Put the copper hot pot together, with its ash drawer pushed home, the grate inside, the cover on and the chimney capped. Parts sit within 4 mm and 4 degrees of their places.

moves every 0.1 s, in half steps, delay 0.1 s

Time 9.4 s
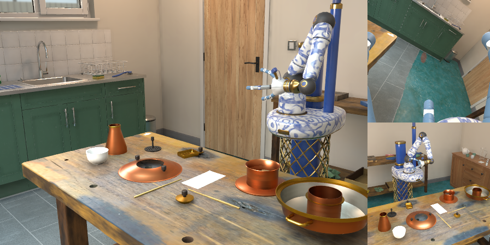C514 R591567706428507569569499572142t500418647i571541647m429541647e662495698

hold
R489500499499498497500t500506500i495497500m505497500
R473500495495494493500t500512500i490494500m510494500
R459500492492488489500t500511500i490494500m510494500
R448502491490486485500t500509499i491495499m509495499
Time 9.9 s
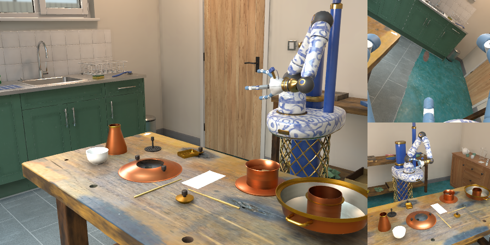C514 R587568705426512567567498574130t500427647i563537647m437536647e660494699

R444506490491484484500t500506500i491495500m509495500
R443508492491484484500t500505500i490495500m510495500
R443510492489484483500t500506500i490494500m510494500
R443514492489482483500t500507500i490494500m510494500
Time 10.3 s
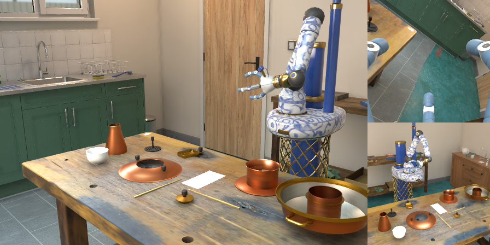C514 R573570702422527556557496582105t500436647i551530647m449530647e650488708

R445518493489482483500t500508500i490494500m510494500
R446522494488482484500t500508500i490494500m510494500
R448526495488484484500t500508500i490494500m510494500
R448530495489484483500t500508500i490494500m510494500
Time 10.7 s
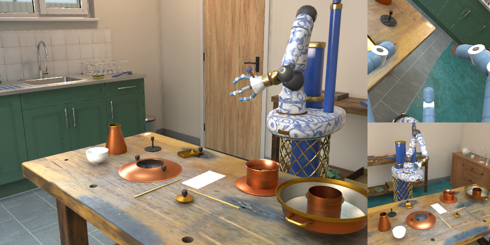C514 R560575700420541543546496589080t500446647i539523647m461523647e644486712

R451534494489482483500t500509500i489494500m511494500
R454536496489482483500t500510500i495497500m505497500
R457540500489484483500t500512500i495497500m505497500
R460542499489484483500t500512500
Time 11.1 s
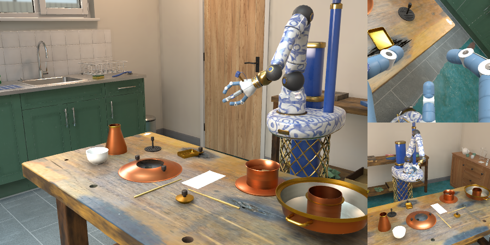C514 R551582699421553532536497593061t500456647i531518647m469518647e641486712

R461544497488484484500t500503499i494497498m506497498
R462544498488482484500t500512496i482490493m518490493
R464546499489482483500t500504500i499500500m501500500
R464548499489484483500t500508499i494496498m506496498
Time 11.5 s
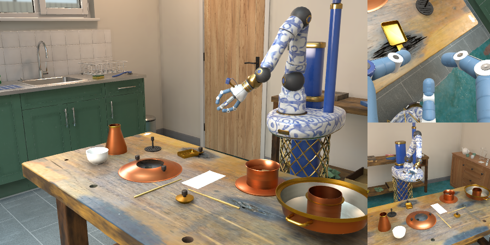C514 R542592698425564518524501597036t500468645i520512644m480512644e637488707

R466550500489484483500t500498502i509505503m491505503
R470552500489484483500
R472552501487484482500
R470552500487484482500
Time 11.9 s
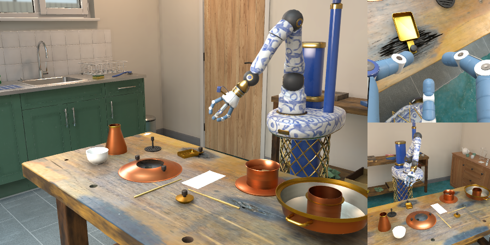C514 R535604697433574504513506599045t500468646i526515646m474515646e626491702

R470552497489484483500
R470554497488482484500
R471556496485482485500
R471554496485482485500
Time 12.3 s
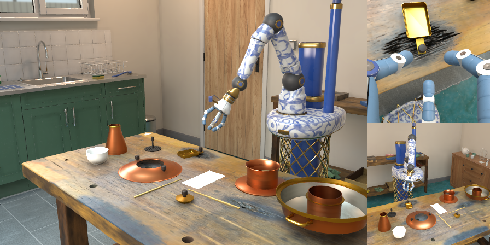C514 R528618696444582489500514599048t500468647i528516646m472516646e601496716

R472552494486484484500
R473550495487484482500
R480540496491486484500
R486528497493490487500
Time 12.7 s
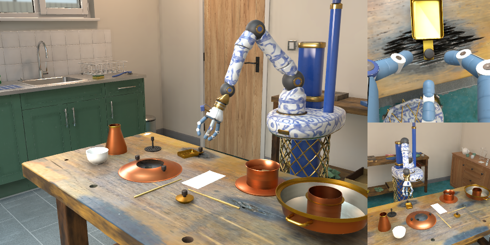C514 R523628695455587478492521598048t500468647i528516646m472516646e588502726

R492518498496494491500
R496508500497498496500
hold
hold
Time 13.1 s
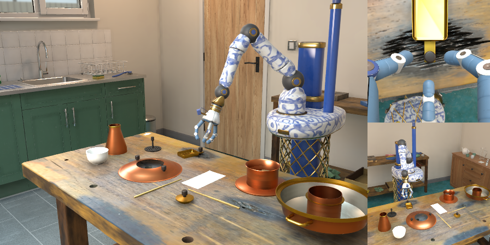C514 R521631695461588475490523597048t500468647i528516646m472516646e582506733

hold
R500502500t500501500
R496512500499500502500t500505500i496498500m504498500
R489526499497502505500
R488534498t500505500
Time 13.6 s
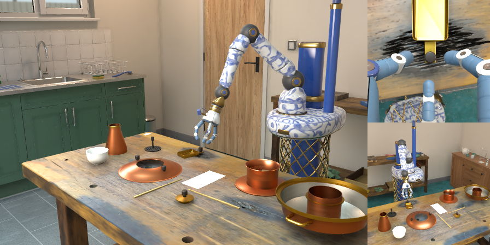C514 R521632695460588474490524597047t500469647i527516646m473516646e581507733

R490536497499500502500t500502500
R493532496t500505498i494496498m506496498
R495524497t500504500i497498500m503498500
R498514499i497498501m503498501
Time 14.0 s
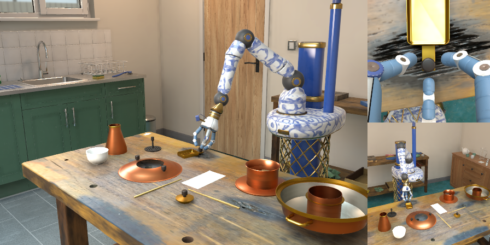C514 R518640694458587474490525596034t500475646i522513646m478513646e575514732

Rt500501500i499499500m501499500
Rt500506498i492495497m508496497
Rt500501500i498499500m502499500
Rt500500501i500500501m500500501
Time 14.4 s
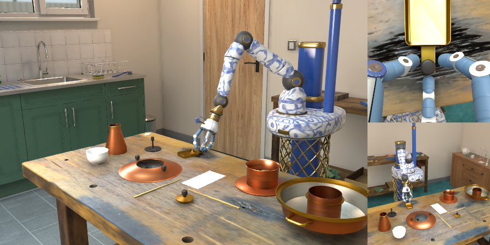C514 R518642694458587474490525596028t500478646i519511645m481511645e575515732

Rt500502501i499500502m501500502
Ri497499501m503498501
Rt500504500i496498500
Rt500504500i496497500m504497500
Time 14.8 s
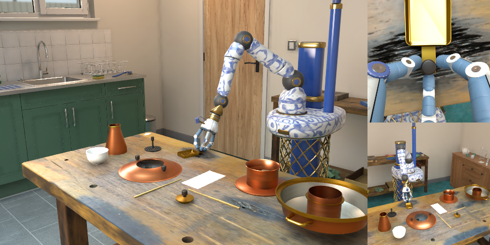C514 R518641694458587474490525596020t500482647i516509647m484509647e575515732

Rt500501500i499499499m501499499
Rt500504498i494496497m507496497
Rt500508496i489494494m511494494
Rt500510495i486492492m514492492
Rm514492492
Rm512493493
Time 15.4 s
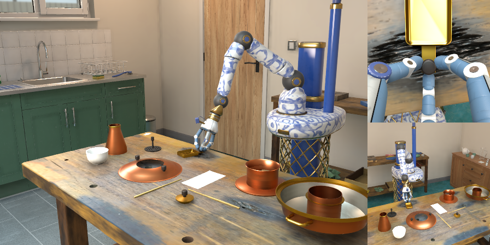C514 R518642694458587474490525596017t500483646i514508646m486508646e575515732

Rm512494494
hold
R501496498
R504480497
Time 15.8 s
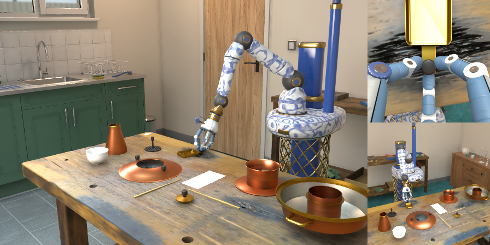C514 R518642694458587474490524596017t500483646i514508646m486508646e575515732

R511462492
R538460475499496502500
R566468456500492500500t500510495i488492493m510494495
R581476446500492500500
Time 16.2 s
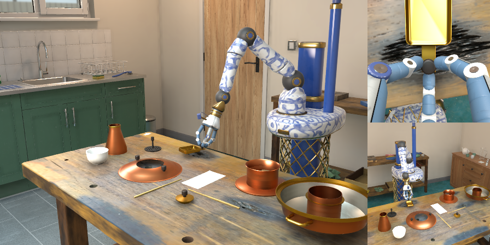C514 R522635691458587473489525596016t500483646i514509646m487508645e580509731

R589482443498492499500
R590488441498490499500e542474452
R590492441500490500500e543480446
R591494440501492498500
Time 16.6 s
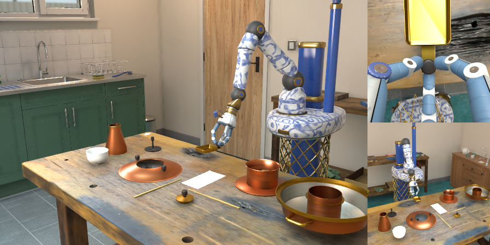C514 R544631677461587469481525595016t500483646i514509646m487508645e591501719

R590496441501492498500
R590498441498490499500
R590502441498490499500i488491493m509494495
R588502441500492500500
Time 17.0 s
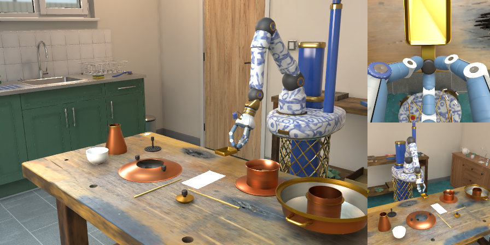C514 R563631666463587467476525594016t500483646i514509646m487508645e598499710

R589504439501490498500
R587506438499490497500
R586508437498490499500
R587508435500490500500
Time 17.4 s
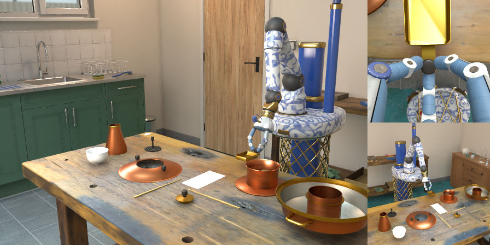C514 R583632653466587465470526592016t500483646i514508646m487508645e608499699

R585512434500490500500
R576514434498492499500
R566516435498492499500
R550514449i489490493m508494496
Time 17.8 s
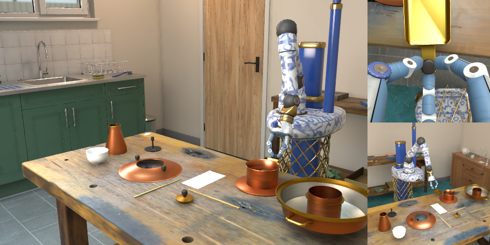C514 R602635638469587462464526590016t500483646i514508646m487508645e618503688

R529510468500496500500
R511506483
hold
R500498500
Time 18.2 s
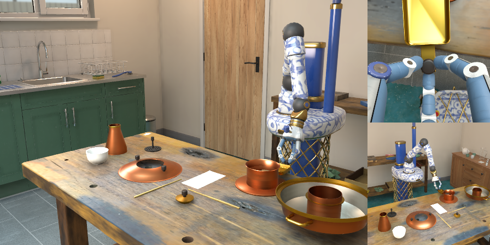C514 R609637630470587462461525588016t500483646i515508646m487507645e622506682

hold
hold
hold
R489500487503504499500
R480502474505506498500e532506483
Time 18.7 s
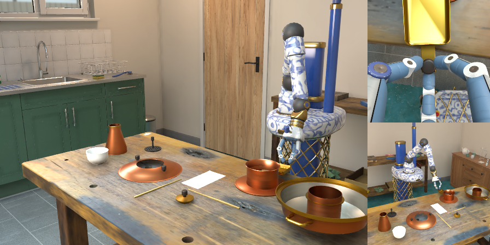C514 R609637630470588462461525589016t500483646i515508646m487507645e622506682

R479502471504504500500e530508482
R481500476t501511494m507494496e514508487
R483500482500502500500e505508491
R485500485500504500500e503506495
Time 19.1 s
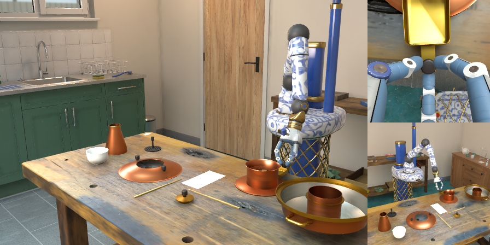C514 R605638624470589465464523590016t500483646i515508646m487507645e627507679

R488498489499504502500e503506495
R490498493499506502500e506504494
R491498491500506500500e508504493
R492500489500506500500e508506493
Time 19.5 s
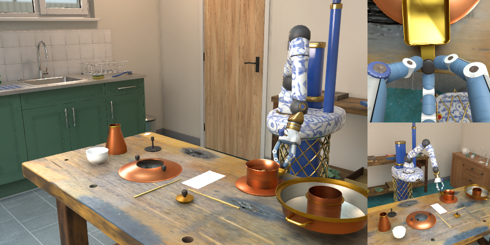C514 R602638622468589467468523592016t500483646i515508646m487507645e628509677

R492500485500508500500
R492498477499508502500
R488498471499508502500
R485498469500508500500t501511495i488490493m506494497
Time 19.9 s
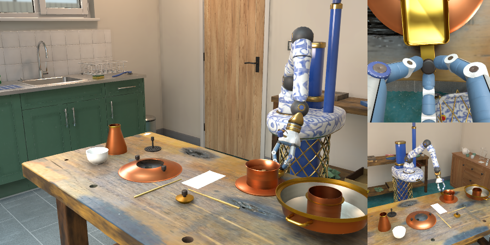C514 R600638618466589468473523593016t500483645i515508646m487507645e631510675

R480498469498506499500
R476500469498504499500
R471500469
R468500471499502502500
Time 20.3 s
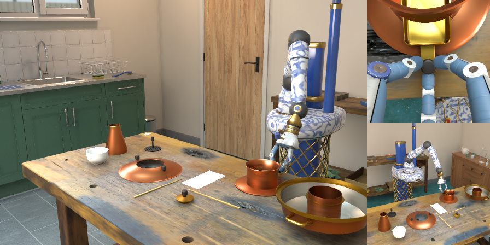C514 R595638611465589470477523595016t500483646i514507646m487507645e627514673

R475500480
R483500484
R488500489
R490500490
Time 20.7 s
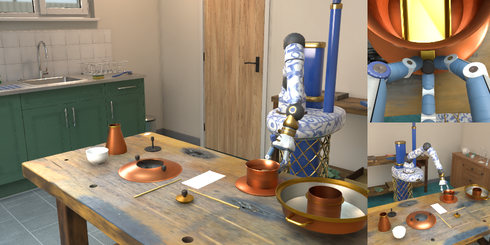C514 R591639607465589470477523595016t500483646i514507646m487507645e621517672

hold
Rt501512494m506495497
hold
hold
R498498499t501509496i491492494m505496498
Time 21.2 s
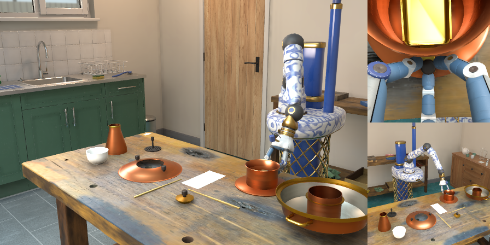C514 R590639606465589470477523595016t500483646i514508646m487507646e620518672

R498496499t500503499i497497499m502499500
Rt500499500i501500500m499500500
R500494500500500500500t500499500i501501500m499500500
R502484501t500498499i502501499m498501499
R504474505t500498499m498501499
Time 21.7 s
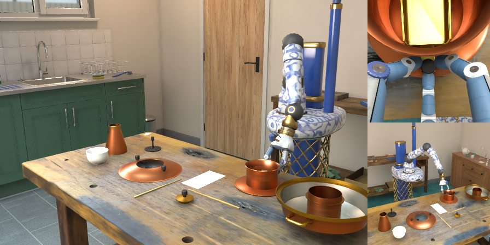C514 R590638605465589470477523595020t500481646i516509647m485508646e620517672

R508462506t500495500i505503500m495503500
R510454507t500496501m494504501
R508462506
R504474505
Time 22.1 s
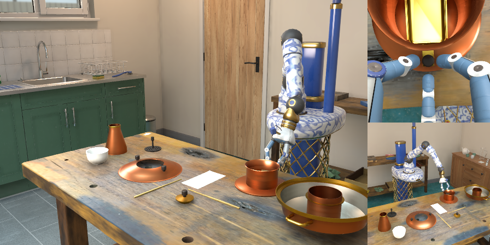C514 R591630607465589470477523595028t500477646i519511646m481510646e619512677

Rt500499500i501501500
R500496500
hold
hold
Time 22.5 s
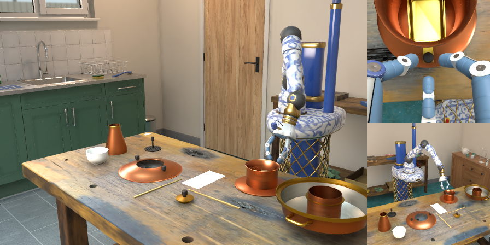C514 R592627607465589470477523595033t500476646i521512646m479512646e619510679

R500498500
R500490500e503490499
R500474500e503472499
R500458500e502460501
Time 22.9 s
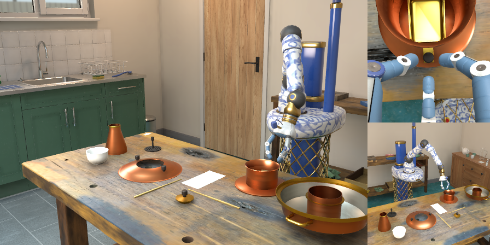C514 R592625607465589470477523595033t500475646i521512646m479512646e619509679

R500452500e500456504
R500454500e498458504
R500464500e499462497
R500482500e501474494
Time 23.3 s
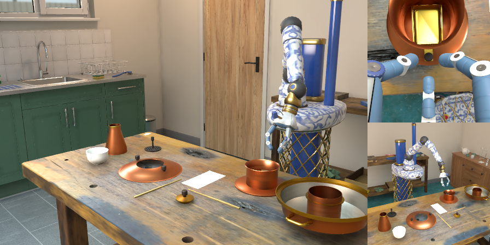C514 R592615607465589470477523595033t500475646i521512646m479512646e619499680

Re502492496
hold
hold
hold
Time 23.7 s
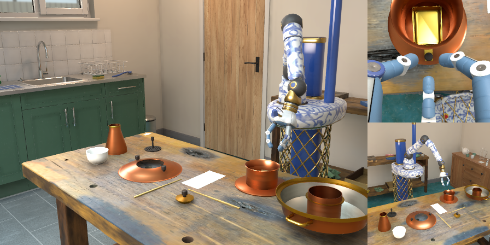C514 R592614607465589470477523595033t500475646i521512646m479512646e619497679

R500498500
B502501500
B506505500
R500500500 B513510500
B519515500
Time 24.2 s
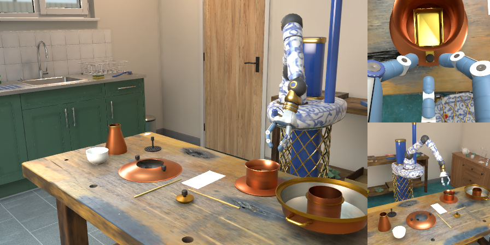C514 R592613604465589470477523595033t500475646i521512646m479512646e619496676

B525519500
B530522500
B534525500
B537528499
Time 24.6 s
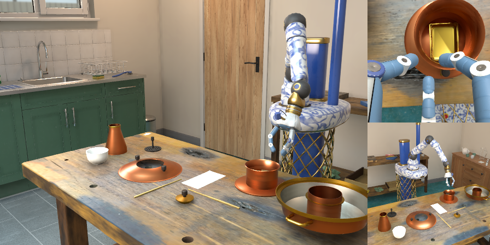C514 R591613590465589470477523595033t500475646i521512646m479512646e619496665

B540530499
B542531500
B542531500
B541531500
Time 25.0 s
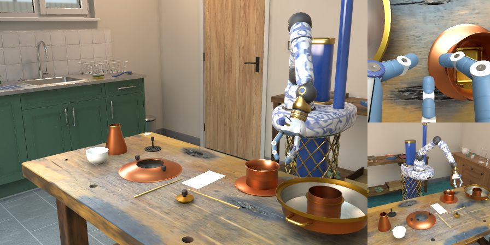C514 R589613568465589470477523595033t500475646i521512646m479512646e617496643

B539530500
B537528500
B533525500
B529521500
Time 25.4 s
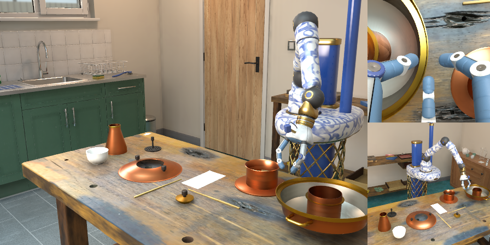C514 R588613546465589470478523595033t500475646i521512646m479512646e616496621

B524518499
B518514499
B512509500
B506504501
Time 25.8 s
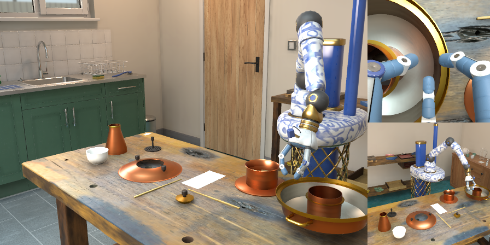C514 R587614534465589470478523595033t500475646i521512646m479512646e615496607

hold
hold
hold
hold
